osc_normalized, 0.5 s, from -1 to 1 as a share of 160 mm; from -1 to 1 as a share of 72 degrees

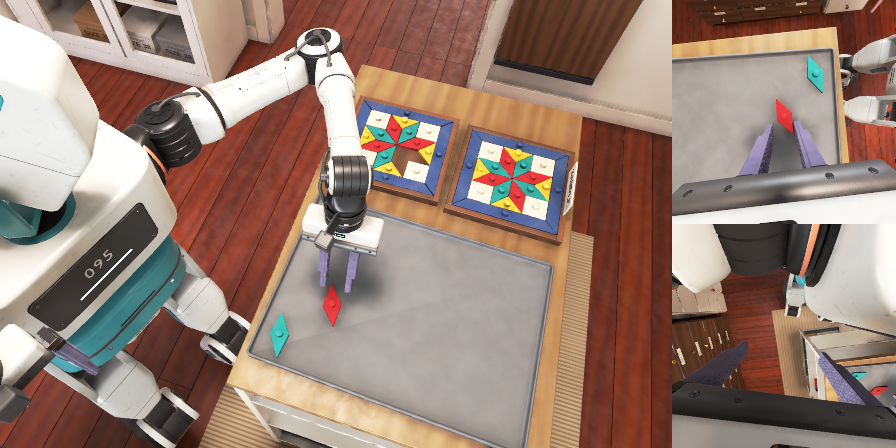R 213 -181 226, 0 0 -100, 0 100 0, 128. L 392 251 74, 8 -23 -97, -94 -33 0, 36. Base. Camera 599 -66 936, -28 42 -86, 83 56 1

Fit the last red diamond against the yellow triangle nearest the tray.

[0.000, 0.000, 0.000, 0.000, 0.000, 0.000, -1.00, 0.037, -0.141, -0.123, -0.002, -0.001, 0.001, 0.43, 0.000, 0.000, 0.000]
